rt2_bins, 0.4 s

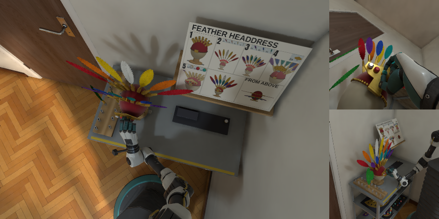R 400 -401 194, 56 -83 4, 16 16 97, 6, tips 17 32 106, 19 61 108, 7 45 63, -10 43 57, -22 42 52. Base. Camera 115 -297 1171, 16 -23 -96, -80 -60 1

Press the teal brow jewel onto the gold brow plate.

0 129 122 128 128 128 128 255 129 134 125 129 122 124 128 128 128 128 129 127 128 128 128 128 128 128
